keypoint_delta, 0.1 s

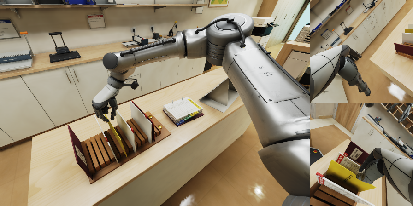R -193 395 397, 0 100 0, -81 0 -59, 0, tips 17 39 134, 17 62 136, 7 47 80, -11 43 71. L -572 209 158, 0 100 0, 25 0 -97, 104, tips 9 10 133, 25 -112 135, 6 -113 135, -11 -113 131. Base. Head -14 38. Camera 587, 0 62 79, 100 0 0

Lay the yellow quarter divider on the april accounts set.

R501505500t500500500i500500500m500500500r500501500 L500500500 B500500500
